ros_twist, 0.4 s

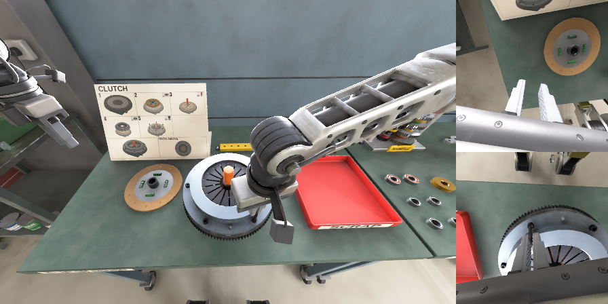R 278 -63 145, 4 1 -100, -30 95 0, 5. L 419 419 231, -1 0 -100, -34 -94 0, 24. Base. Head 0 45. Camera 121 0 490, 71 0 -71, 0 -100 0

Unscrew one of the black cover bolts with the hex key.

right_twist: {linear: {x: -0.002, y: -0.014, z: -0.002}, angular: {x: -0.01, y: -0.05, z: -1.84}}
right_gripper: {position: 0.000}
left_twist: {linear: {x: 0.000, y: 0.000, z: 0.000}, angular: {x: 0.00, y: 0.00, z: 0.00}}
left_gripper: {position: 0.024}
cmd_vel: {linear: {x: 0.000, y: 0.000}, angular: {z: 0.000}}
head: {pan: 0.00, tilt: 0.00}
